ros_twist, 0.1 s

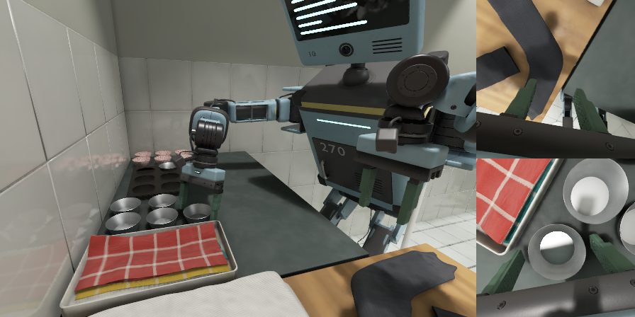R 598 -134 32, 24 10 -96, 42 -91 1, 96. L 421 237 163, 0 0 -100, -10 -100 0, 55. Base. Camera 836 367 357, -57 -77 -30, -81 59 3

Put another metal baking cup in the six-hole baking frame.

right_twist: {linear: {x: 0.000, y: 0.000, z: 0.000}, angular: {x: 0.00, y: 0.00, z: 0.00}}
right_gripper: {position: 0.092}
left_twist: {linear: {x: 0.000, y: 0.000, z: 0.000}, angular: {x: 0.00, y: 0.00, z: 0.00}}
left_gripper: {position: 0.055}
cmd_vel: {linear: {x: 0.000, y: 0.000}, angular: {z: 0.00}}
